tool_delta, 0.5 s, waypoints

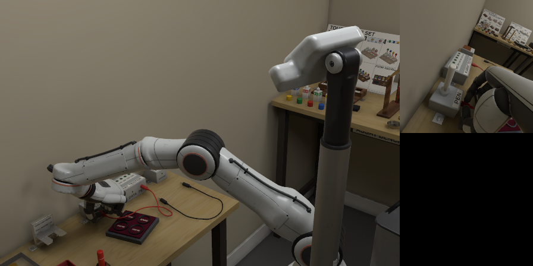R -345 981 1333, -15 97 17, 71 -1 70, 0, tips 23 51 154, 27 81 157, 9 64 89, -14 61 80, -31 59 72. Camera 1006, -1 46 89, 100 3 0

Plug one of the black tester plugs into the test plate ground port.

R500500500500500500511t501492500i498510499m500497513r500497511l501497510
